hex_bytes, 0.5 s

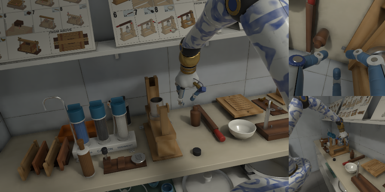R 130 410 804, -4 95 30, -100 -6 4, 43, tips 0 -29 146, 26 14 146, -25 15 145. Camera 585, -5 43 90, 99 11 0

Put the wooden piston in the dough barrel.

642572ACE75A82098DB0F8007B882986183883579E839835
